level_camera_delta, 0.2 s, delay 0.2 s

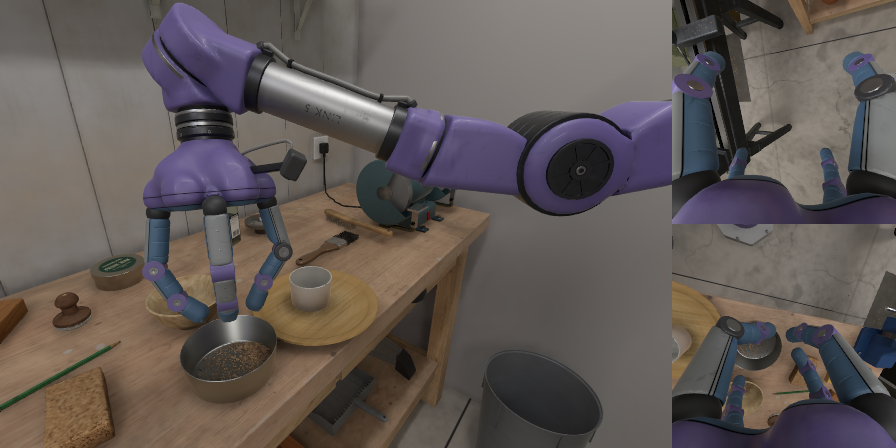R -123 230 322, 10 95 -29, -94 -1 -34, 40, tips 0 -30 179, 18 0 179, 0 30 179, -117 0 175. L 56 70 -250, -43 90 -7, 2 9 100, 195, tips 0 110 179, 110 0 179, 0 -110 179, -110 0 179. Camera 402, 0 38 92, 100 -1 0

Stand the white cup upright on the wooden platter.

done
